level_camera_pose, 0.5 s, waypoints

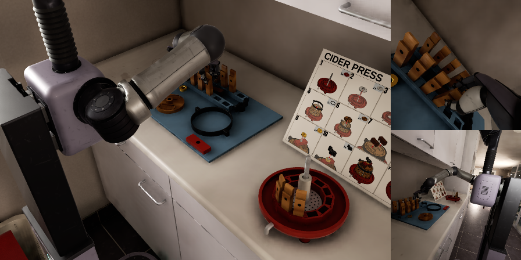R -6 781 1246, 0 100 0, 79 0 61, 13, tips 12 26 105, 20 52 105, 5 52 106, -8 34 55. Base. Camera 868, -4 63 78, 100 7 0
R499695562500600500579500561013t500500500i500500500m500500500r500500500 B500500500

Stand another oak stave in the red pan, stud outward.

R499696561500600500579500561000t501512496i499494498m500493497r500500498
